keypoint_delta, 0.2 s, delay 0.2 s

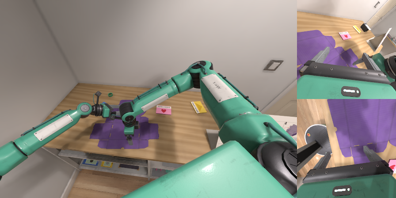R -98 629 335, 0 100 0, 0 0 100, 110. L -170 552 459, 79 45 41, 58 -37 -73, 110. Base. Head -23 45. Camera 749, 0 71 71, 100 0 0

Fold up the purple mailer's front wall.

R500500500 L485476515480557473490511497 B500500500 E501500
